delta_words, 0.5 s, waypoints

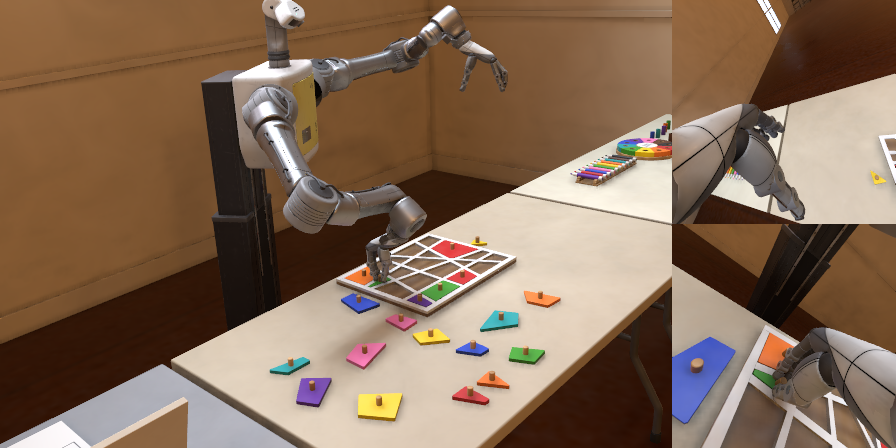R 67 855 1817, 0 100 0, -61 0 79, 7, tips 16 38 135, 26 60 136, 7 62 135, -11 44 66. L 431 415 2221, 0 100 0, -97 0 24, 104, tips 9 10 133, 25 -112 135, 7 -113 135, -11 -113 131. Base. Camera 892, -2 35 93, 100 7 0

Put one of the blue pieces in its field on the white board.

R right 0 open 16t499492499i500511500m500509500r500500502 L right 0 tipaway 0 B500500500
